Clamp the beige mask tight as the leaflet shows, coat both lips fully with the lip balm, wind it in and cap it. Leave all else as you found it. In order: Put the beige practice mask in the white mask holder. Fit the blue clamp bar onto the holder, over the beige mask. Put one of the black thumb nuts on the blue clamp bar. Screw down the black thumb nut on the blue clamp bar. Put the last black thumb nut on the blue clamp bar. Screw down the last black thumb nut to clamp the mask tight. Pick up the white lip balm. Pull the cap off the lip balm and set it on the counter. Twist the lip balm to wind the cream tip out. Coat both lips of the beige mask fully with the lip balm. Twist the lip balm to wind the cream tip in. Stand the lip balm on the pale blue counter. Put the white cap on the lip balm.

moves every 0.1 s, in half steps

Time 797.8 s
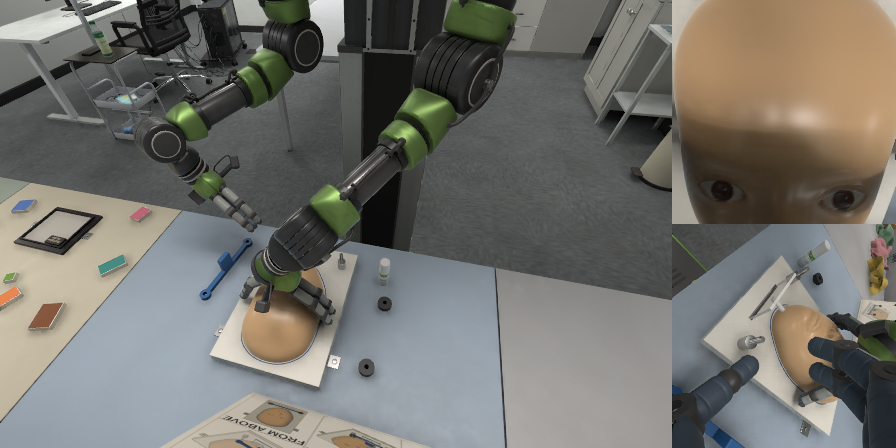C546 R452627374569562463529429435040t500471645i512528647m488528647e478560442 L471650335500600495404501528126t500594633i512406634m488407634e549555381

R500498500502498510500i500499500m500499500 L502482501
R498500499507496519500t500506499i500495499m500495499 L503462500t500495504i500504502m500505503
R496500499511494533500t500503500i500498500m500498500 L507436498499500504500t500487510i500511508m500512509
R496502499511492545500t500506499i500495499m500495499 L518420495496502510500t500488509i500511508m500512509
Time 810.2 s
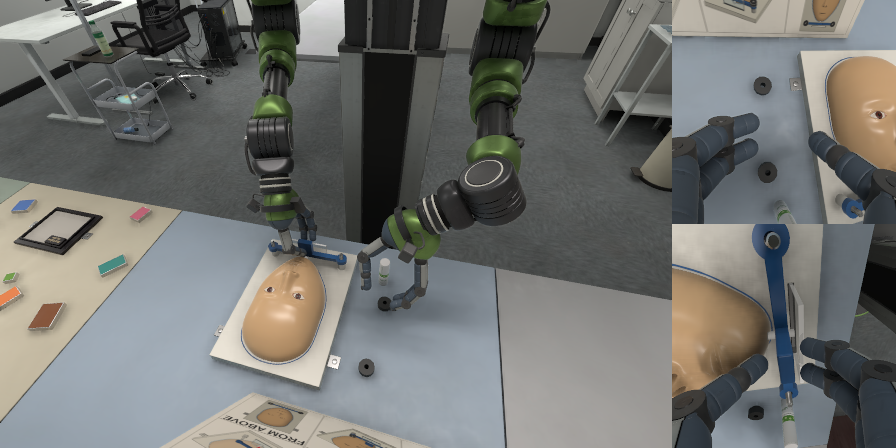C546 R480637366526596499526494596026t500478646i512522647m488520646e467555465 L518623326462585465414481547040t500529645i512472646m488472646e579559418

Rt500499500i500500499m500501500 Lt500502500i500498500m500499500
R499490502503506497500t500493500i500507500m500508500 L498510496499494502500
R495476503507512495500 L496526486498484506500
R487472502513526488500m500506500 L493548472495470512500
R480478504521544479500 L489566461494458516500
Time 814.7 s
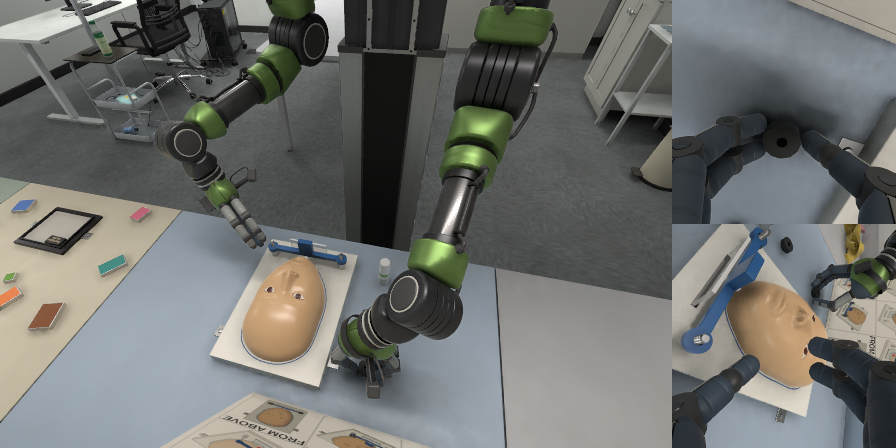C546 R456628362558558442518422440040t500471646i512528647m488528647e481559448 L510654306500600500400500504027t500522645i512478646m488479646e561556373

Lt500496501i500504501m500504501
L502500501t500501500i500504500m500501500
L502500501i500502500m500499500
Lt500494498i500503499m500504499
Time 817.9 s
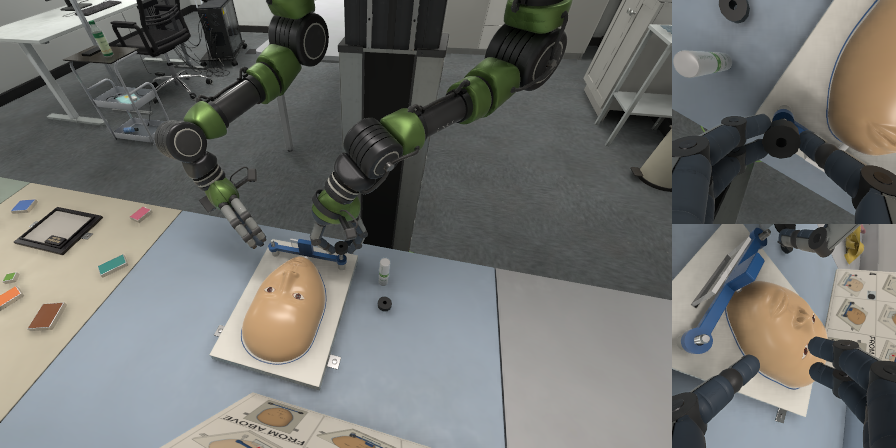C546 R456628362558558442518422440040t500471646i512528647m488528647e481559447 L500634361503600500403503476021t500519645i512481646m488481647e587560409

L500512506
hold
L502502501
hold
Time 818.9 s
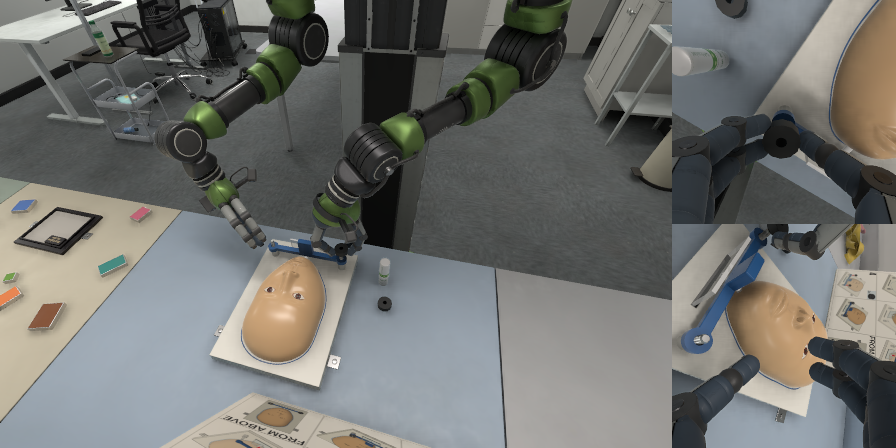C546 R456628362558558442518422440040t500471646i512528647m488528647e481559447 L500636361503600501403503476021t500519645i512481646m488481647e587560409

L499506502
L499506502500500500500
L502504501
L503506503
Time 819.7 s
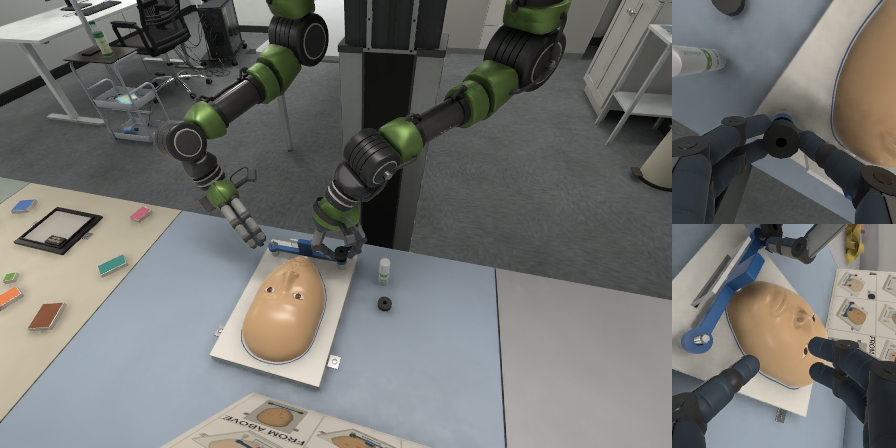C546 R456628362558558442518422440040t500471646i512528647m488528647e481559447 L500638361503600500403503475021t500519645i512481646m488481647e586560409

L502512501
L502512501
hold
L502500501m500511496
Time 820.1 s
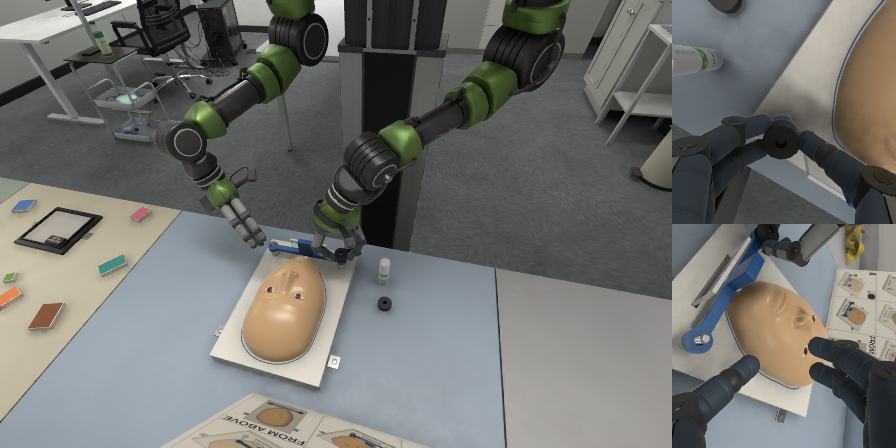C546 R456627362558558442518422440040t500471646i512528647m488528647e481559447 L500640361503600500403503475021t500519645i512481646m488481647e586560408

hold
hold
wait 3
Lt500490497
Lt500495499i500504499m500505499
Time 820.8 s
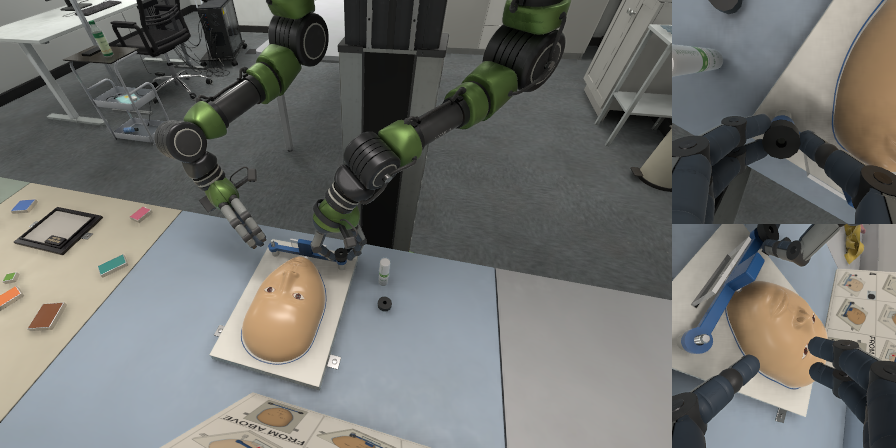C546 R456628362558558442518422440040t500471646i512528647m488528647e481559447 L500640361503600500403503475023t500520645i512480647m488480647e586560408

Lt500501500i500499500m500499500
Lt500502500i500498500m500498500
Lt500503500i500497500m500497500
Lt500503500i500496500m500496500
Lt500503500
L500498500
Lt500502500
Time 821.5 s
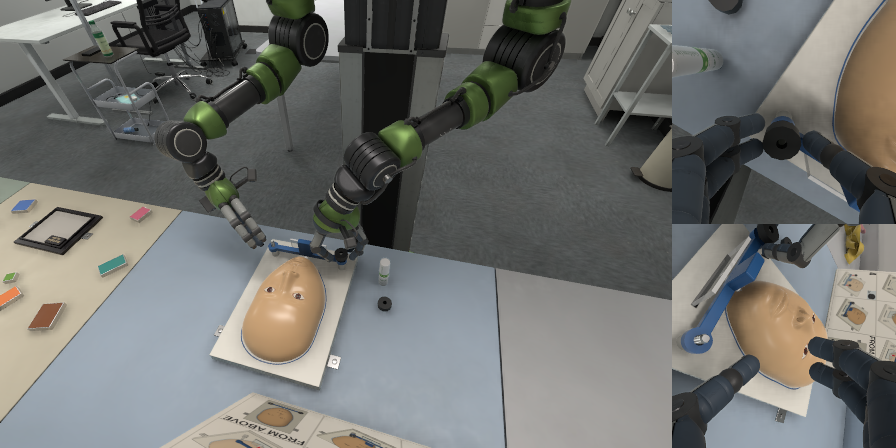C546 R456628362558558442518422440040t500471646i512528647m488528647e481559447 L500640361503600500403503475031t500524645i512476647m488476647e586560409

L506498511500500503500i500499500m500499500
L519496527500500506500
L528498538t500501500
L535498536
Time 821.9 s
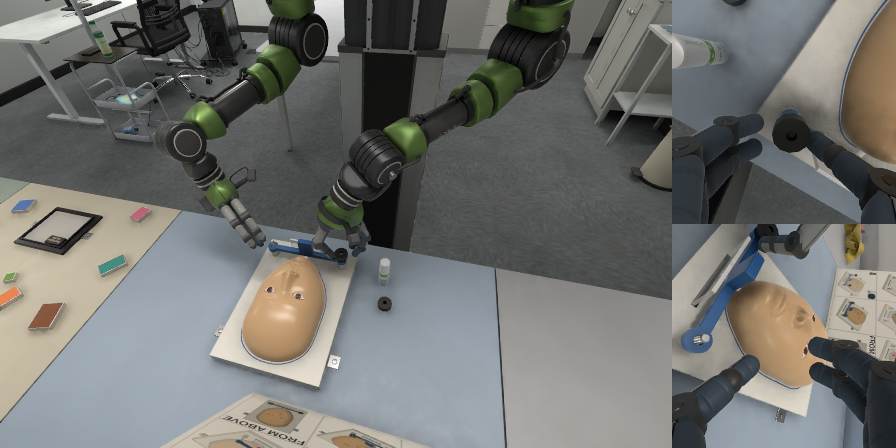C546 R456628362558558442518422440040t500471646i512528647m488528647e481559447 L501640364501600500403501475035t500528646i512475647m488475647e589559410

L538500526
L545500513
L545500494t500492499
L543502479t500489499
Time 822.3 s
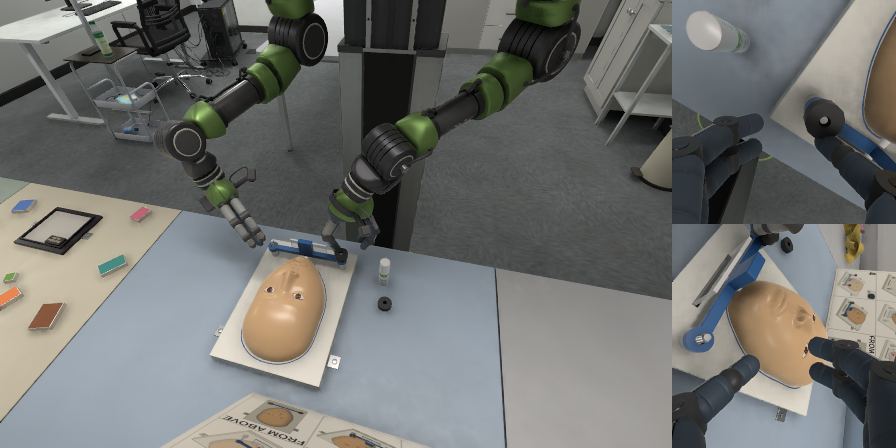C546 R456628362558558442518422440040t500471646i512528647m488528647e481559448 L506640368500600501403500476042t500534646i512475647m488475647e595558414

L530500460t500488498
L515500447t500491498
L495502448t500499500
L479502457t500503501
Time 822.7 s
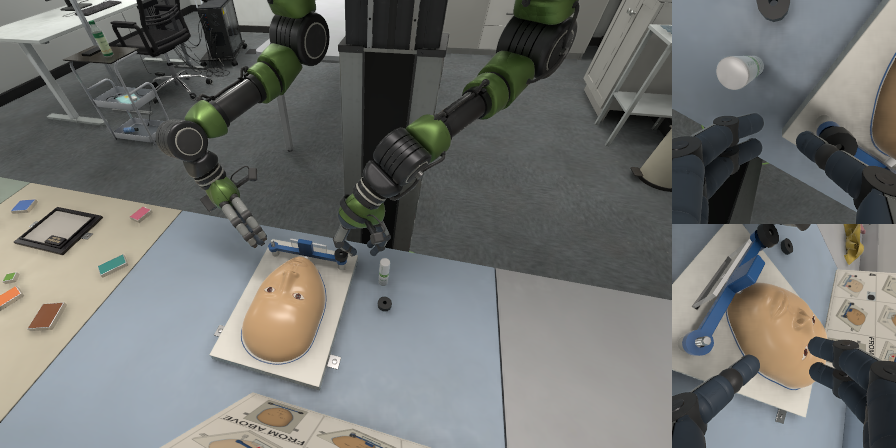C546 R457627362558558442518422440040t500471646i512528647m488528647e481559447 L511640363500600500403500476026t500519644i512475647m488475647e593558416

L466500472t500506502
L458500490t500508502
L457500507t500511503
L456500525t500514503
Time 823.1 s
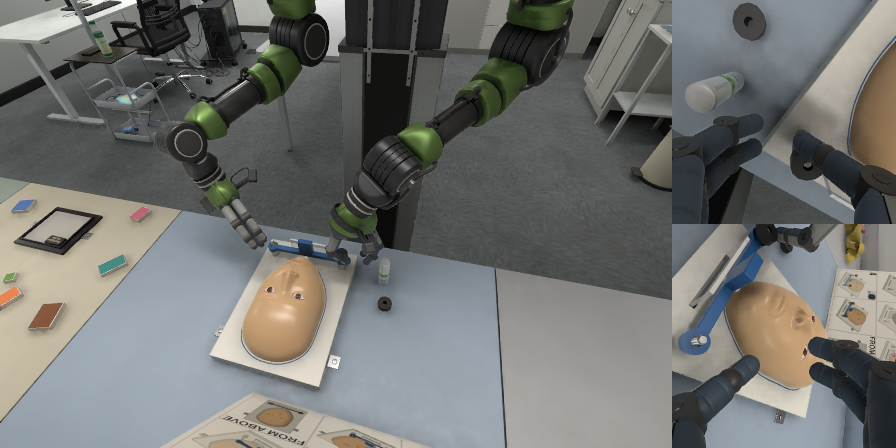C546 R457628361558558443519422440040t500471646i512528647m488528647e481559447 L506640357500600500403500475027t500519644i512475647m488475647e589559412

L470502540500502500500t500512503
L489502549t500507501
L509502545
L524500537t500499500
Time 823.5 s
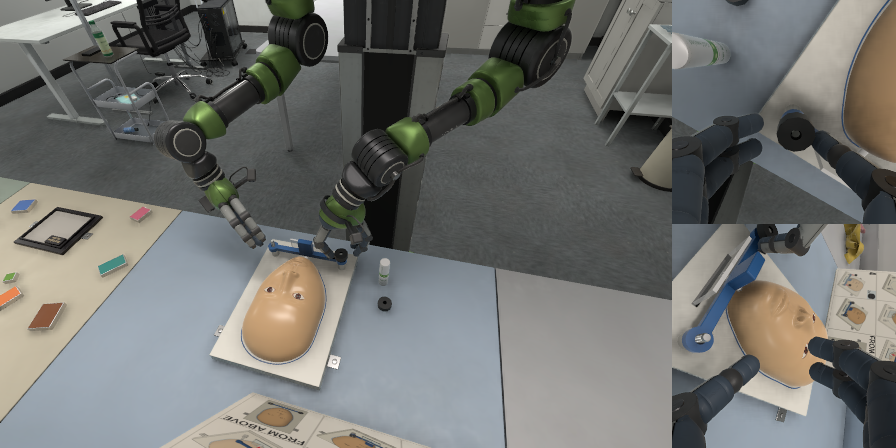C546 R456628362558558442518422440040t500471646i512528647m488528647e481559448 L502640364500600500403500475039t500532647i512475647m488475647e590559411

L534500522t500496499
L540500509t500494499
L541500493t500492498
L538500478t500489498
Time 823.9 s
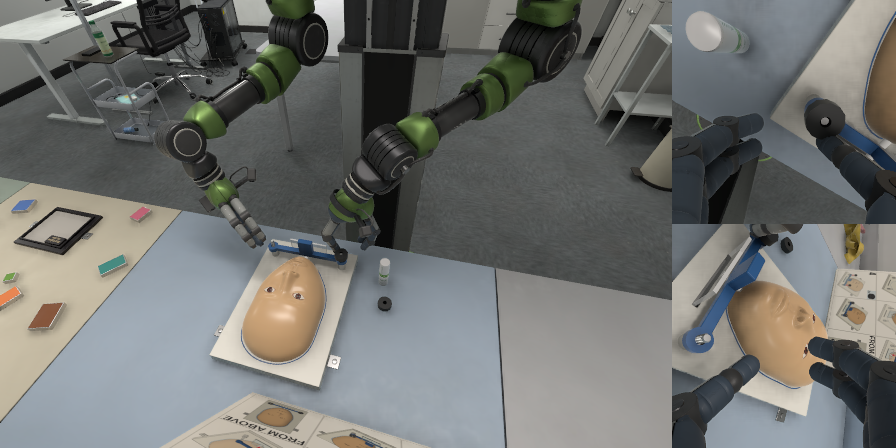C546 R456628362558558442518422440040t500471646i512528647m488528647e481559448 L506640368500600500403500476043t500535647i512475647m488475647e595558414

L532500461t500486498
L518498446t500489498
L497500446
L479502457
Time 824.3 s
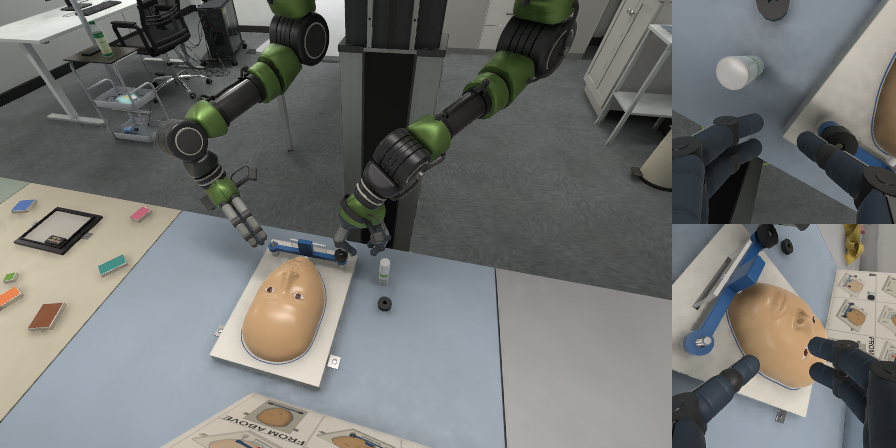C546 R457627363558558442518422440040t500471646i512528647m488528647e481559448 L511640363500600500403500477027t500519644i512475647m488475647e593558416

L464500471t500504501
L458500487t500507502
L455500506t500510503
L458498524t500513504
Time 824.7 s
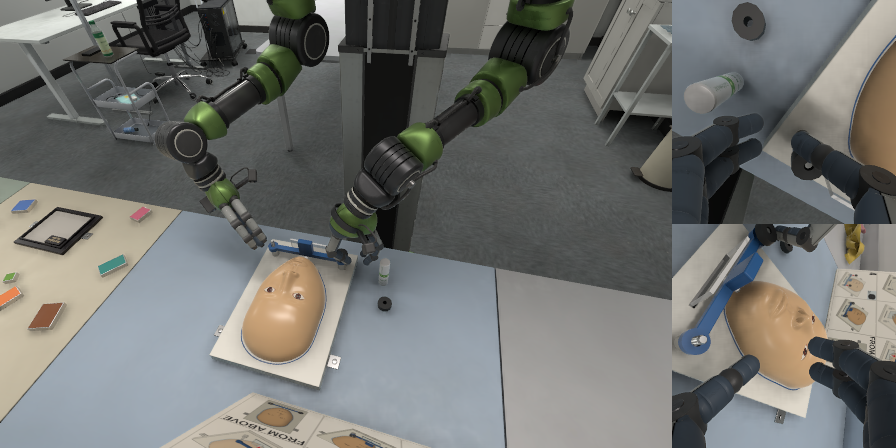C546 R457628362558558443518422440040t500471646i512528647m488528647e481559447 L507640357500600499403500476022t500515642i512475647m488475647e589559412

L469500542t500515504
L489502552t500508502
L501502541
L504500525t500501500
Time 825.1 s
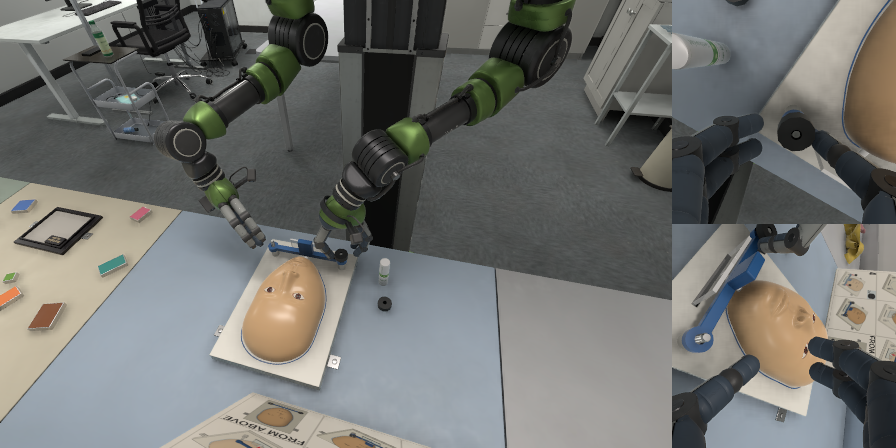C546 R456628362558558442518422440040t500471646i512528647m488528647e481559448 L502640363500600500403500475039t500531647i512475647m488475647e590559411

Lt500497499
Lt500495499
Lt500495499
Lt500495499
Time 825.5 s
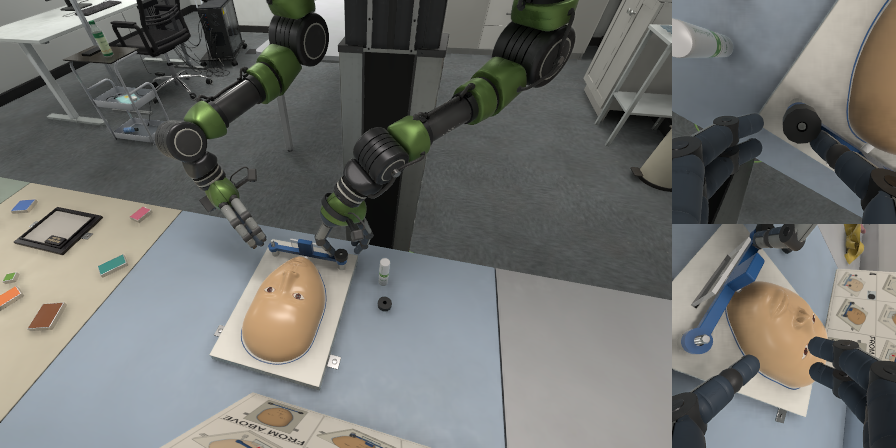C546 R457628362558558442518422440040t500471646i512528647m488528647e481559448 L502640365500600500403500476038t500530646i512475647m488475647e591559411

L503500503t500495499
L513500509t500495499
L525500514t500495499
L536500510t500494498
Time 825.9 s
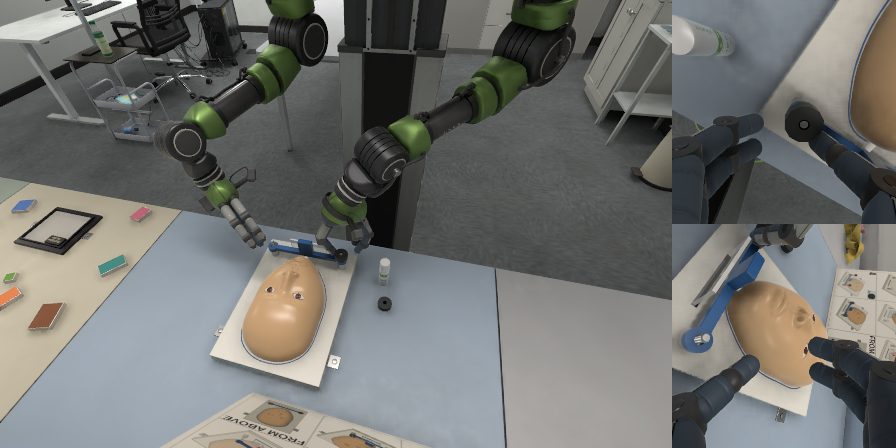C546 R456628362558558442518422440040t500471646i512528647m488528647e481559447 L503640366500600500403500476037t500530646i512475647m488475647e592559411

L543500503
L542500489t500491498
L538500472t500491498
L524500457t500493499
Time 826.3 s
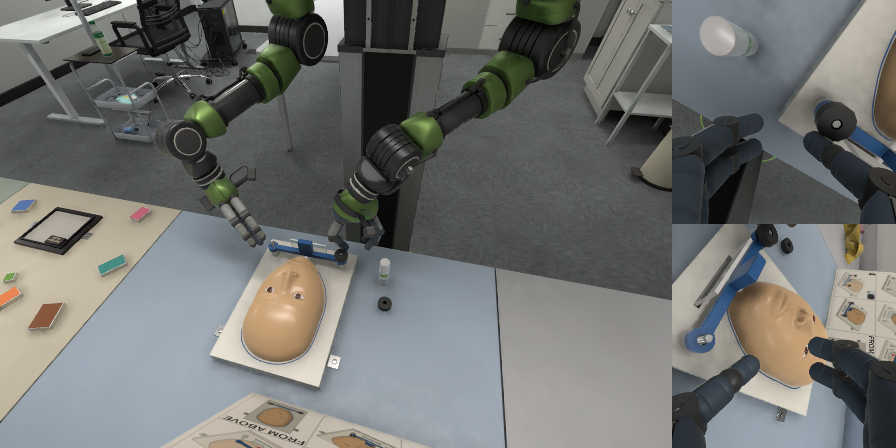C546 R456627363558558442518422440040t500471646i512528647m488528647e481559448 L508640368500600501403500477032t500524645i512475647m488475647e595558415

L510500453t500499500
L492502458t500503501
L478502465t500505502
L467500477t500507502
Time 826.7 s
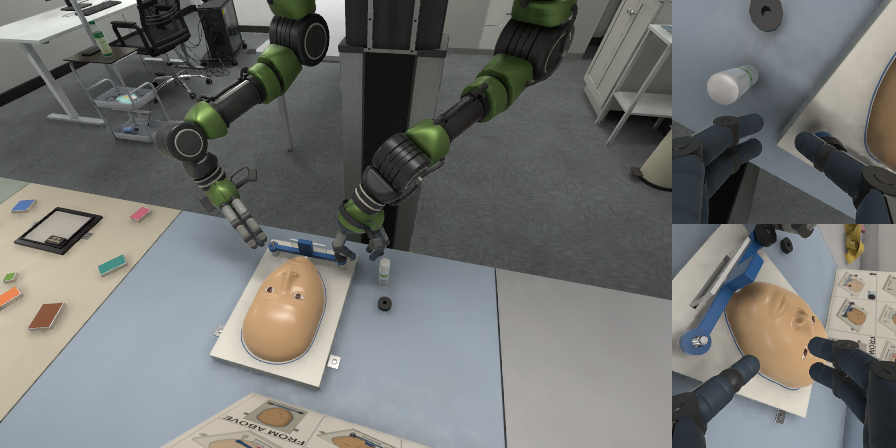C546 R457628362558558443518422440040t500471646i512528647m488528647e481559447 L510640360500600500403500476025t500517643i512475647m488475647e591559415

L462500485t500513503i500497500m500497500
L465498485t500517503
L470498489t500519503
L467498511t500515502
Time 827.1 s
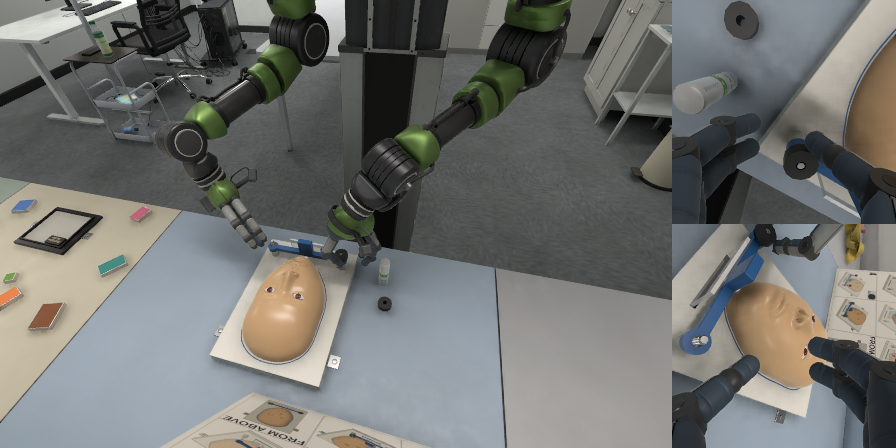C546 R457628362558558443518422440040t500471646i512528647m488528647e481559447 L505640356500600500403500475039t500529646i512473647m488473647e587560411

L464500532t500503500
L470500535t500496500
hold
Lt500496500
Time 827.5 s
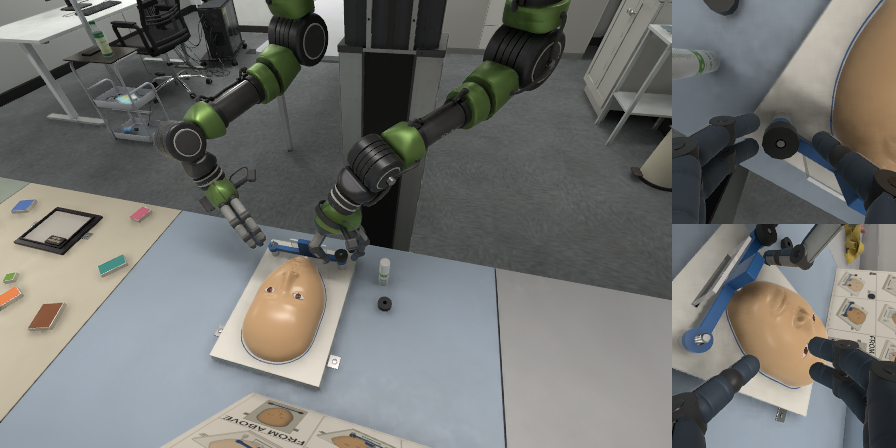C546 R456628362558558442518422440040t500471646i512528647m488528647e481559448 L499640361500600500403500476041t500531646i512472647m488472647e586560409

Lt500495500i500505500m500506500
Lt500494500
Lt500494500i500505500
Lt500494500i500505500m500506500
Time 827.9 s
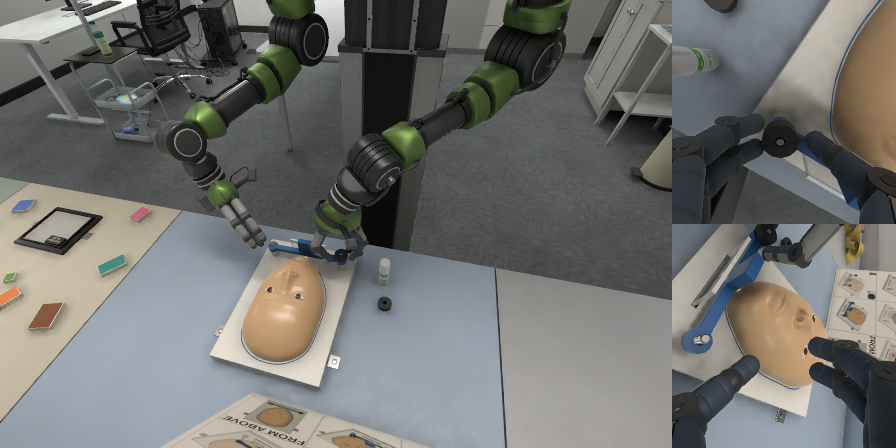C546 R456628362558558442518422440040t500471646i512528647m488528647e481559447 L499640361500600500403500476032t500526646i512476647m488477647e586560409

Lt500494500i500505500m500506500
Lt500494500i500505500m500502500
Lt500494500i500505500m500500499
Lt500492497i500506498m500508498
Lt500480491i500515494m500518494
